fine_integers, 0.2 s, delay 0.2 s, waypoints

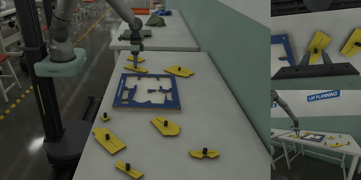R 503 -68 42, 0 0 -100, 0 100 0, 39. Base. Camera 588 -1271 541, -6 87 -49, 100 7 0
50286,-6839,4184,-20,-31412,-1,3898,0,0,0

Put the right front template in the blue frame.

50354,-6806,2508,-11,-31419,5,3898,1,54,0
